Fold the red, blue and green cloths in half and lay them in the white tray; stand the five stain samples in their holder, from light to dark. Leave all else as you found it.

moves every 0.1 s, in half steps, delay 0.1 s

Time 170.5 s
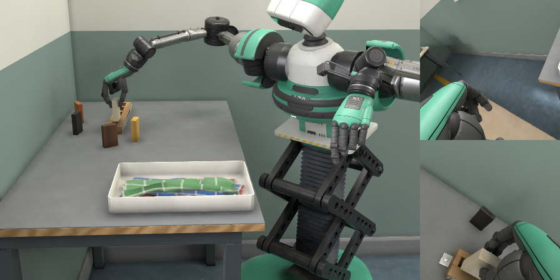C519 R420610669498600498400498507012t514532624i524559625m506560625r490543556l478541551e509556725 L576597508500600500553500585030t515484624i515422626m506456574r490460566l479461559e673567533

hold
R502500501
hold
hold
hold
R492506498501496503500
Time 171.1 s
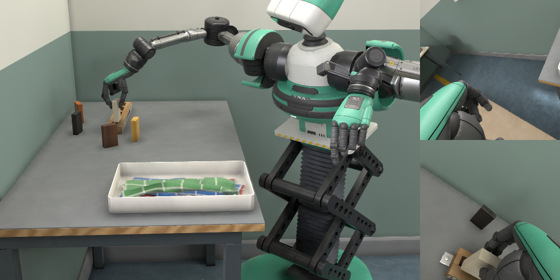C519 R421610669498600498400499506012t514532624i524559625m506560625r490543556l478541551e509556725 L576597508500600500553501585030t515484624i515422626m506456574r490460566l479461559e673567533

R483512498500494504500
R486512497
R494510499499498502500
R500512500
R502514501
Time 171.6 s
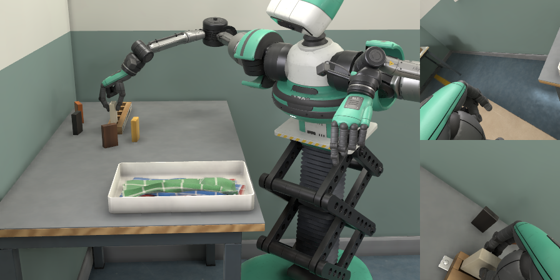C519 R418613669496600498400496503012t514532624i524559625m506560625r490543556l478541551e508556725 L576597508500600500553500585030t515484624i515422626m506456574r490460566l479461559e673567533

R503518499
R501518498e497508501
R500518500
R500514500
hold
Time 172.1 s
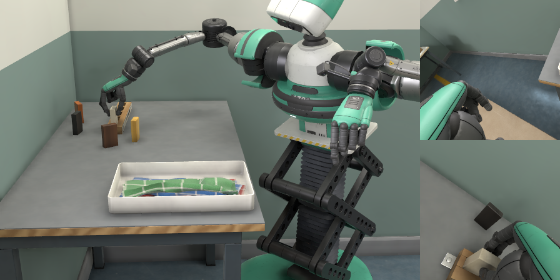C519 R418618669496600498400496503012t514532624i524559625m506560625r490543556l478541551e508557725 L576597508500600500553501585030t515484624i515422626m506456574r490460566l479461559e673567533

hold
hold
Rt502510497i499494498m500495498
R499496502t500500499i500499500m500499500
Rt500499500i500501500m500501500
Rt500499500i500502500m500502500
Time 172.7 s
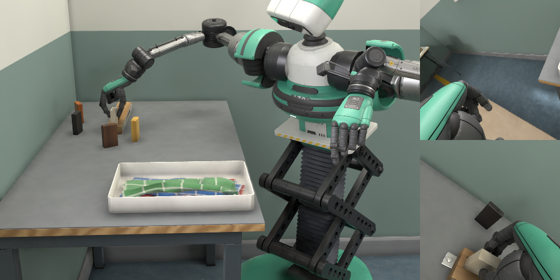C519 R418618669496600498400496503016t514529624i524560626m506561625r490543556l478541551e508557725 L576597508500600500553501585030t515484624i515422626m506456574r490460566l479461559e673567533

Rt500499500i500503500m500503500
R502498501t500498500i500503500m500503500
R502494501t500493500i500510500m500508500r500498504l500499502
R500488500t501489500i500513500m500512500l501497503
R500472500t501492500r500498507l500498505
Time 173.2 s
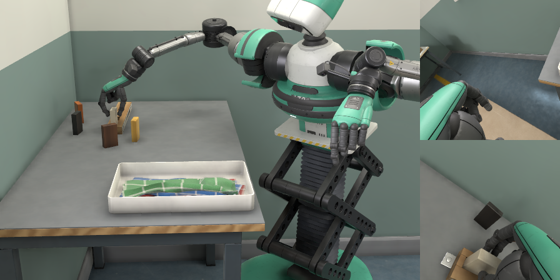C519 R418617669496600498400496503032t514522624i524570626m506570625r490541559l478540553e508557725 L576597508500600500553501585030t515484624i515422626m506456574r490460566l479461559e673567533

R502458496
R519450481r500500504l501499503
R540452462r500500502l501500502
R559468443502502496500r500500502
R571486433503504495500l500500501
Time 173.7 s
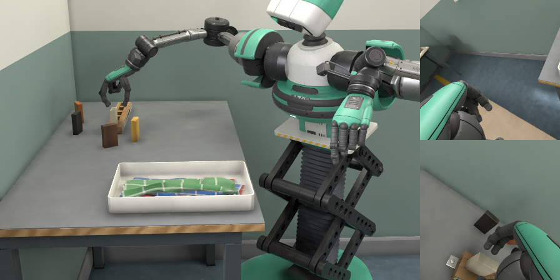C519 R425606662497600498400497504042t515518624i524575626m506575625r490540565l479539558e509556725 L576597508500600500553501585030t515484624i515422626m506456574r490460566l479461559e673567533

R574504428503504495500r500500501l500500501
R568514434502504496500l500500501e475512487
R554518449502502496500
R535518467
R518510482
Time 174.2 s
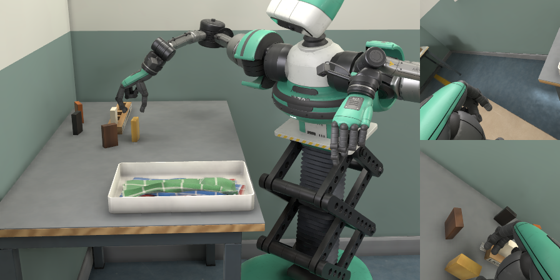C519 R440609648500600500400499507042t515518624i524575626m506575625r490540566l479539559e504558723 L576597508500600500553500585030t515484624i515422626m506456574r490460566l479461559e673568533

hold
R502500501
hold
R498502499t500502500i500497500m500498500
R495510493t500504500i500494500m500495500
R490520488t500504500
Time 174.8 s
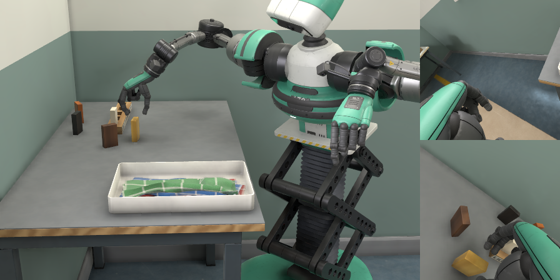C519 R441610647500600500400500506039t515519624i524573626m506574625r490540566l479539559e503558722 L576597508500600500553501585030t515484624i515422626m506456574r490460566l479461559e673568533

R491530491500498500500t500504500i500494500m500495500
R496536495t500503500i500494500m500495500
R500536500t500503500i500494500m500495500
R502532501t500503500i500494500m500495500
R502520501t500503500i500494500m500495500
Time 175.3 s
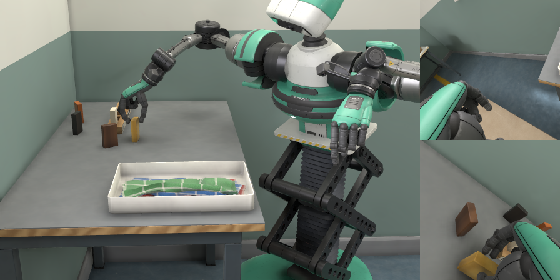C519 R439618645500600500400500506025t515524624i524564626m506566625r490540566l479539559e500558721 L576597508500600500553501585030t515484624i515422626m506456574r490460566l479461559e673568533

Rt500504500i500494500m500495500
Rt500504500i500494500m500495500
Rt500504500i499494499m500495500
Rt500499500i499499499m500495500
Rm500495500
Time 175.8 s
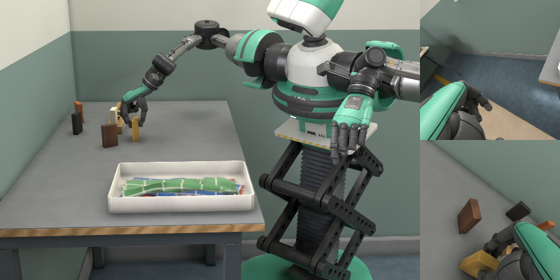C519 R440620645500600500400500506015t515527625i524557626m506558625r490540566l479539559e500558720 L576597508500600500553501585030t515484624i515422626m506456574r490460566l479461559e673568533

Rt501509498i499495499m500498499
Rt501519495i499491497m500496497r500500497l501501498
Rt502524493i498488496m499493495
Rt502521494r500500497l501500497
R500496500t503521494m499491496r500500497l500500498
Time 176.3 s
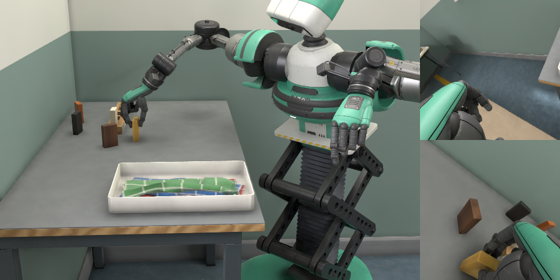C519 R440620645500600500400500506013t514529624i524556626m506558625r490540563l479540557e500558720 L576597508500600500553500585030t515484624i515422626m506456574r490460566l479461559e673568533

R499480502r500500497l500500498
R496458503r500500497l500500498
R493428510
R486412522i497488495r500501497l500501498
R473416547e530498520
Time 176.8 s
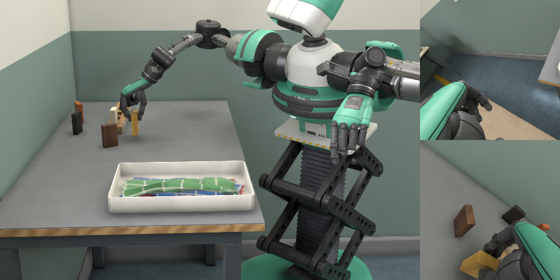C519 R438607647500600500400500506013t515529624i524556626m506558625r490541559l479540554e503557722 L576597508500600500553500585030t515484624i515422626m506456574r490460566l479461559e673568533

R460436567e537498524
R450460587498498499500r499501498l500501498e541496521
R447478594
R445486598500498500500
R445488598500498500500
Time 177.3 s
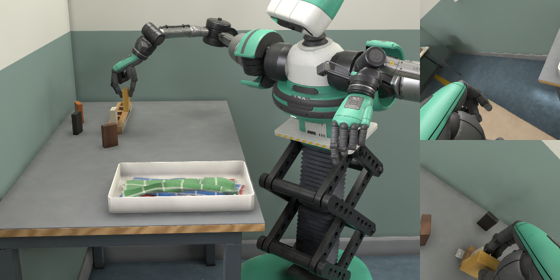C519 R428597666500600499400500504012t515529624i524556626m506557625r490542556l478541551e512556727 L576597508500600500553501585030t515484624i515422626m506456574r490460566l479461559e673567533

R447498594500498500500
R452510583500498500500
R470536554e504510505
R487554525
R497558505
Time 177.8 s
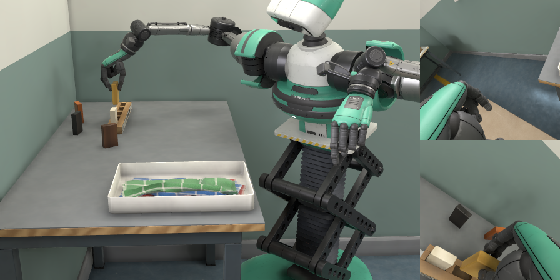C519 R417601685501600499400501503012t515529624i524556626m506557625r490542556l478541551e514557728 L576597508500600500553501585030t515484624i515422626m506456574r490460566l479461559e673567533

R502550501
R503530499
R500514500
hold
R500502500
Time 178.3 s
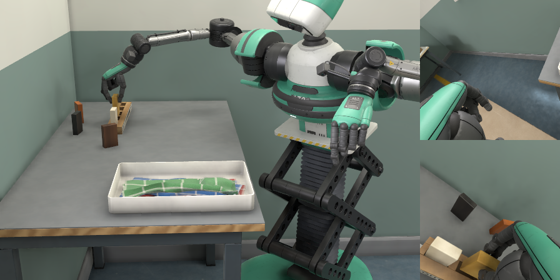C519 R416610686501600499400501503012t515529624i524556626m506557625r490542556l478541551e514557728 L576597508500600500553501585030t515484624i515422626m506456574r490460566l479461559e673567533

hold
hold
Rt504521494i497487495r500501500
hold
hold
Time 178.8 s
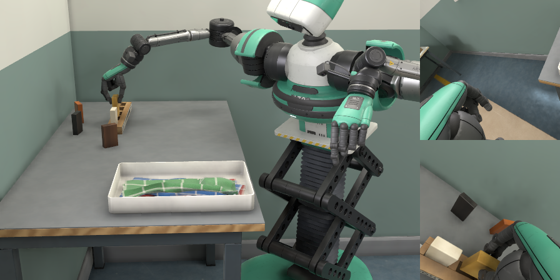C519 R416610686501600499400501503013t515529625i523556626m506557625r490542556l478541551e514557728 L576597508500600500553501585030t515484624i515422626m506456574r490460566l479461559e673567533

R502506501497498501500
R502512501494498499500
R502512501
R500508500
R501510498
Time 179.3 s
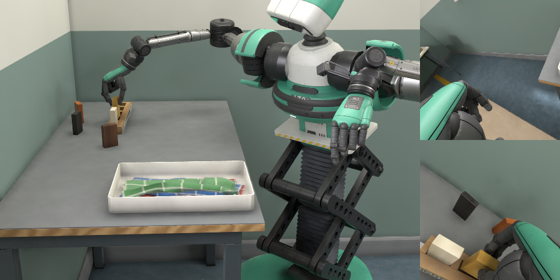C519 R417612686501600496400501502012t515529625i523557626m506557625r490543556l478541551e515558728 L576597508500600500553501585030t515484624i515422626m506456574r490460566l479461559e673567533

R501516498
R502520501
R502520501
R500516500t502521493m500493496
R500514500
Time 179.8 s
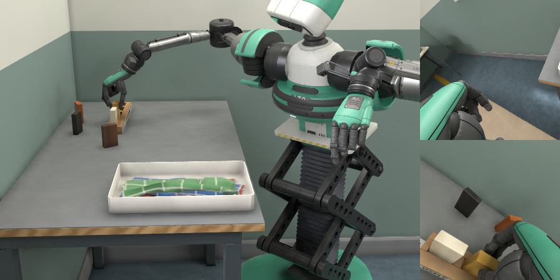C519 R417617685501600496400501502012t515529625i523556626m506557625r490543556l478541551e514558728 L576597508500600500553501585030t515484624i515422626m506456574r490460566l479461559e673567533

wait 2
Rt502515496i499489496m500494498
R500500500t501505499i500496499m500498499
Rt500499500i500501500m500501500
R500500500t500499500i499501500
Rt500499500i499502500m500502500
